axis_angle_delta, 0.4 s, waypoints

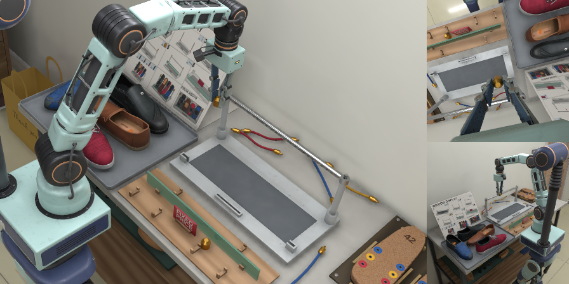R 523 -47 289, -1 0 -100, 0 100 0, 25. Base. Camera -500 -941 1380, 55 48 -68, 72 -69 10

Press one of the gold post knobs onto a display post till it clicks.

position: 9.0 5.2 -0.5; rotation: 0.25 -0.96 0.12 0.5; gripper: 0.1
base: 0.0 0.0 0.0
